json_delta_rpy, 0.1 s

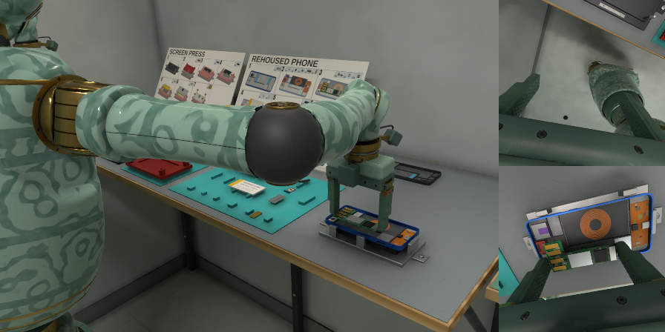R 400 -535 55, 1 1 -100, -16 -99 -1, 91. L 354 373 212, 0 0 -100, 0 -100 0, 110. Base. Camera -289 -800 463, 74 55 -38, 57 -82 -7

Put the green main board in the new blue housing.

{"right": {"grip": 0.80}}
